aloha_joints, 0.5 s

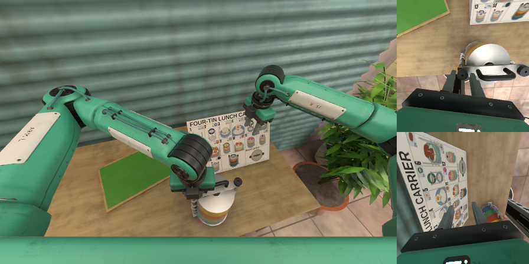R joints 78 47 -75 110 -95 99 130, 547 -215 282, 0 0 -100, -93 -38 0, 43. L joints 86 17 -92 136 84 -91 121, 300 14 254, 1 0 -100, 3 -100 0, 34. Torso joints 729. Base. Head 0 48. Camera 135 -1 718, 67 0 -74, 0 -100 0
[1.495, 0.296, -1.600, 2.379, 1.473, -1.590, 2.118, 0.31, 1.370, 0.816, -1.306, 1.924, -1.663, 1.726, 2.263, 0.40, 0.729, 0.000, 0.000, 0.000, 0.000, 0.836]

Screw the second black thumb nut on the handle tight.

[1.466, 0.296, -1.597, 2.378, 1.448, -1.611, 2.831, 0.31, 1.370, 0.816, -1.306, 1.924, -1.663, 1.726, 2.263, 0.40, 0.729, 0.000, 0.000, 0.000, -0.001, 0.836]
